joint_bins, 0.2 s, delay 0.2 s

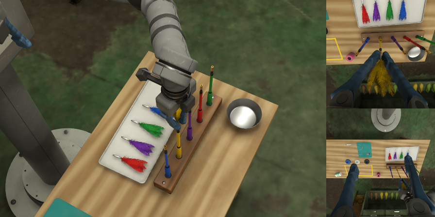R joints 132 30 -78 104 -99 141 -159, 327 -94 545, 0 0 -100, -18 98 0, 124. L joints 86 17 -70 70 -152 137 169, 623 91 266, 0 1 -100, 19 98 1, 6. Camera 900 -373 1292, -28 41 -87, 87 50 -5

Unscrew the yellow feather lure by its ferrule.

128 128 128 128 128 128 128 255 128 128 128 128 127 128 128 72
